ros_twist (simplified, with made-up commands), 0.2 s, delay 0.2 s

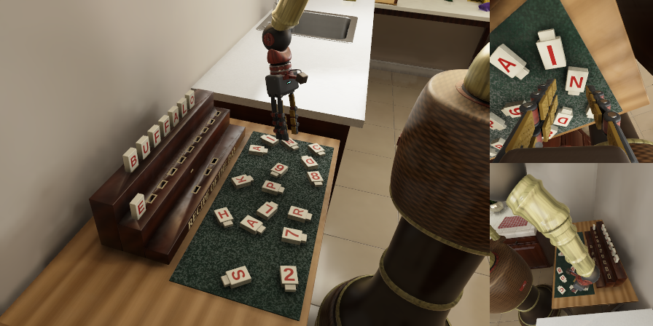R 508 95 59, -31 7 -95, -19 -98 -1, 45. Camera 76 970 645, 45 -67 -60, -81 -59 5

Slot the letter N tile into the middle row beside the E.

twist: {linear: {x: -0.003, y: 0.000, z: -0.002}, angular: {x: 0.00, y: 0.00, z: 0.00}}
gripper: {position: 0.045}
